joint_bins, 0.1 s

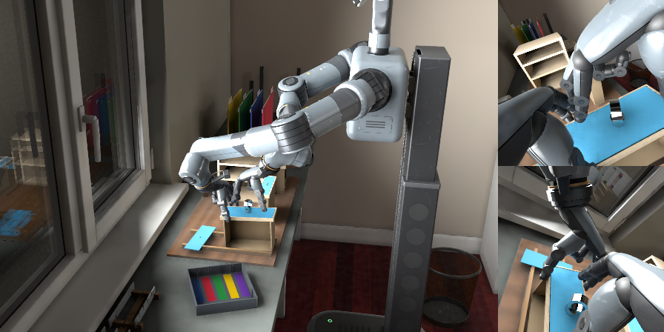R joints 79 -14 -92 74 50 -101 136, 405 242 168, 0 0 -100, 87 -49 0, 94, tips 17 -9 123, 29 101 125, 6 103 125, -13 40 66. L joints 53 67 -71 89 126 -69 -67, 468 238 130, -35 0 -94, 0 100 -1, 71, tips 17 -3 124, 28 -90 125, 6 -90 125, -14 -43 57. Torso joints 718. Base. Camera 99 1905 967, 17 -91 -37, -98 -18 1

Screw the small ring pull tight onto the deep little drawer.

130 136 123 139 122 139 117 192 128 131 128 128 125 128 128 124 128 128 128 128 128 129 128 130 127 130 128 148 128 128 128 128 128 128 128 128 128 128 128 128 128 128 128 128
